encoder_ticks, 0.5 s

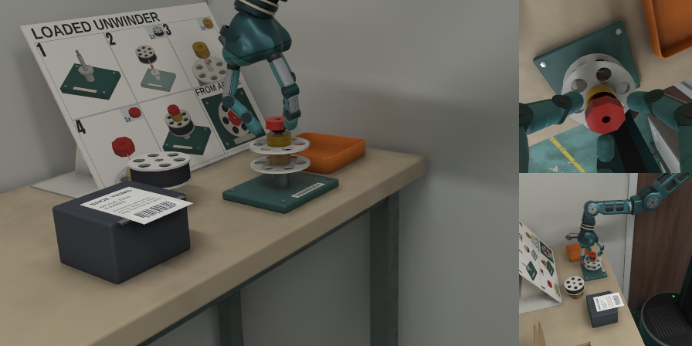R joints 4 42 51 19 -74 135, 608 -23 117, -18 -14 -97, -76 -61 22, 49, tips 0 -33 152, 28 16 152, -28 16 152. Torso joints 825. Base. Camera -1 746 346, 62 -73 -30, -77 -63 -5
2092,2523,2633,2264,1210,3585,49,0,-33,152,28,16,152,-28,16,152,825,0,0,2048

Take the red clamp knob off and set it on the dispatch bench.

2090,2520,2636,2259,1213,3583,29,0,-21,152,18,10,152,-18,10,152,825,0,0,2048
